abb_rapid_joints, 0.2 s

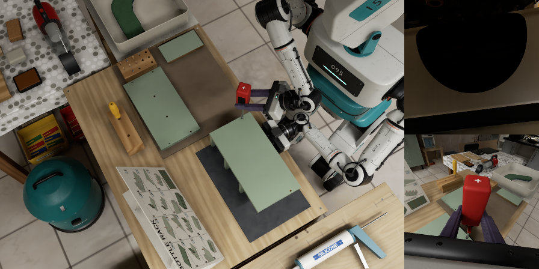R joints 137 -2 -123 113 104 -101 -25, 412 -171 257, 41 -75 -52, -88 -47 -2, 42. L joints 45 10 -105 98 -48 -87 102, 484 -67 59, 98 -21 0, 21 98 0, 16. Torso joints 330. Base. Camera 937 314 1628, -22 -32 -92, -75 66 -5
T_ROB_R: MoveAbsJ [137.4,-2.2,-122.8,113.0,103.6,-101.5,-25.2], vmax, fine, tool0;
T_ROB_R: g_MoveTo 41.8;
T_ROB_L: MoveAbsJ [45.3,10.0,-104.7,98.0,-48.4,-87.1,101.6], vmax, fine, tool0;
T_ROB_L: g_MoveTo 15.8;
Set_torso [329.8];
Set_base [0.0,0.0,0.0];

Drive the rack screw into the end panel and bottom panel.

T_ROB_R: MoveAbsJ [136.2,-2.1,-123.7,113.1,103.2,-99.9,-24.5], vmax, fine, tool0;
T_ROB_R: g_MoveTo 31.9;
T_ROB_L: MoveAbsJ [45.4,10.0,-104.6,98.3,-48.4,-87.2,101.3], vmax, fine, tool0;
T_ROB_L: g_MoveTo 0.0;
Set_torso [329.0];
